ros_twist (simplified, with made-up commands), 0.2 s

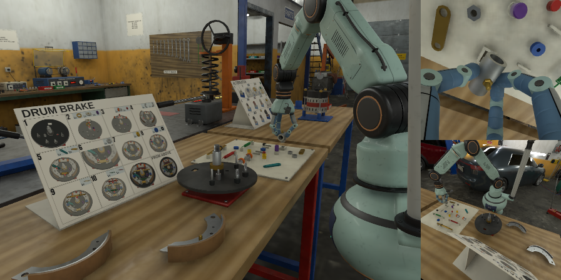R 350 -399 66, 0 -1 -100, 100 0 0, 17, tips 0 -23 144, 5 12 142, -5 12 141. Base. Camera -9 787 355, 49 -83 -25, -86 -51 -1

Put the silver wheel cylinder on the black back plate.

twist: {linear: {x: 0.001, y: 0.008, z: 0.025}, angular: {x: 0.00, y: 0.00, z: 0.00}}
gripper: {position: 0.032}
thumb: {thumb_x: 0.000, thumb_y: 0.000, thumb_z: 0.000}
index: {index_x: 0.000, index_y: 0.000, index_z: 0.000}
middle: {middle_x: 0.000, middle_y: 0.000, middle_z: 0.000}
cmd_vel: {linear: {x: 0.000, y: 0.000}, angular: {z: 0.00}}
